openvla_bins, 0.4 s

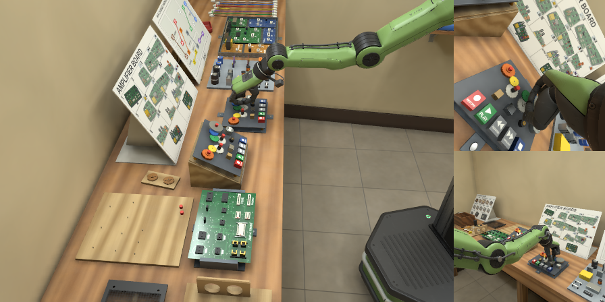R 56 -166 1533, 0 58 82, -99 8 -6, 0, tips 18 35 107, 19 56 108, 6 45 65, -10 42 58. Base. Camera 894, -2 -77 -64

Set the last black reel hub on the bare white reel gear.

128 133 132 128 128 128 1 128 128 128 128 128 128 128 128 128 128 128 128 128 128 128
